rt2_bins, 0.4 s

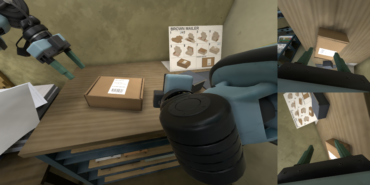R 481 -93 159, 90 -11 -42, -42 5 -91, 70. L 591 236 172, -1 -50 -87, 100 -9 4, 70. Base. Head -1 40. Camera 236 -1 354, 77 -1 -64, -2 -100 0

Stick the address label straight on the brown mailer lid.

0 128 128 128 128 128 128 92 126 153 136 128 128 128 94 128 128 128 128 128
